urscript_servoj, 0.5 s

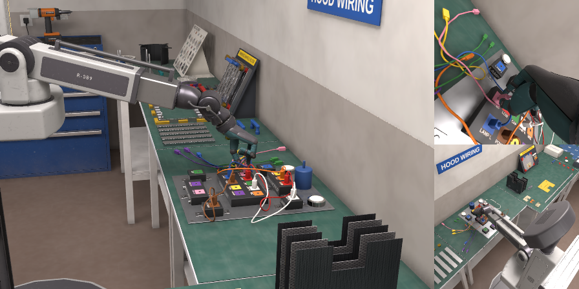R joints 11 76 93 5 -40 -25, 702 -114 59, 0 -18 -98, 99 13 -3, 0, tips 14 37 122, 16 60 122, 7 33 74, -8 29 67, -17 31 60. Torso joints 698. Base. Camera 371 -1678 678, 15 93 -33, 99 -15 0
servoj([0.1958, 1.3307, 0.093, 0.0857, -0.6959, -0.4335])
rq_move(255)
set_thumb([0.014, 0.037, 0.122])
set_index([0.016, 0.060, 0.122])
set_middle([0.007, 0.033, 0.074])
set_ring([-0.008, 0.029, 0.067])
set_little([-0.017, 0.031, 0.060])
set_torso([0.698])
set_base([0.000, 0.000, 0.0000])

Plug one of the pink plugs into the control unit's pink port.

servoj([0.2276, 1.3326, 0.098, 0.2173, -0.7345, -0.5062])
set_thumb([0.016, 0.047, 0.119])
set_index([0.017, 0.053, 0.120])
set_middle([0.007, 0.033, 0.073])
set_ring([-0.008, 0.029, 0.066])
set_little([-0.016, 0.031, 0.060])
